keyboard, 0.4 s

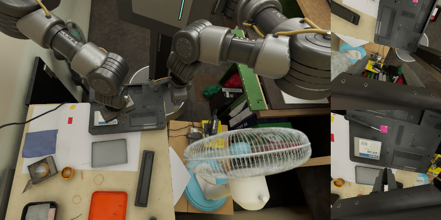R -106 668 230, 0 100 0, 86 0 50, 10. L 90 602 297, -1 100 0, -11 0 99, 92. Base. Camera 1529, 9 92 37, 99 -10 0

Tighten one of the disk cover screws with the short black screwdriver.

R> q51 x10
